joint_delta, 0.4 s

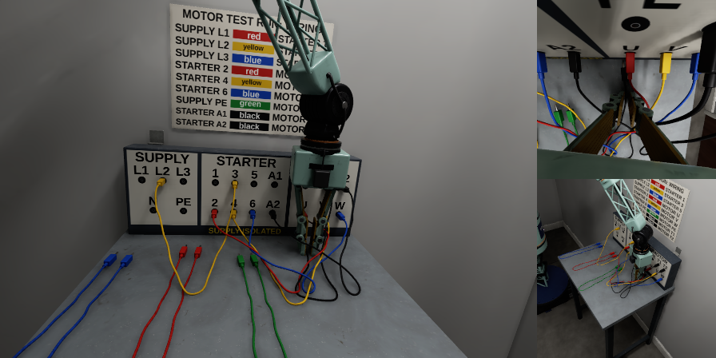R joints 37 60 81 3 38 -56, 770 -555 23, 3 1 -100, 29 -96 0, 12. Torso joints 201. Base. Camera 155 -617 337, 93 27 -24, 29 -95 7

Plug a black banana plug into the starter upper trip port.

R500501500500500500488 B500500500
